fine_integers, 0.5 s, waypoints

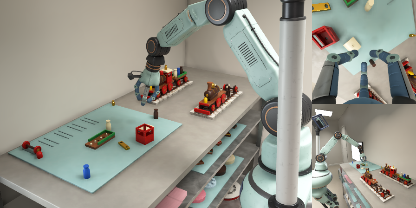R 578 -111 142, 27 2 -96, 46 -88 11, 32, tips 0 -24 147, 20 12 146, -21 12 146. Base. Camera -183 981 683, 50 -78 -39, -84 -54 1
57840,-11092,14242,29672,7589,4119,3208,0,-2427,14663,2047,1236,14633,-2059,1219,14624,0,0,0

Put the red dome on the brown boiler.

65316,6148,11003,28510,10862,5616,3245,0,-2438,14669,2073,1263,14644,-2074,1239,14634,2,1,0
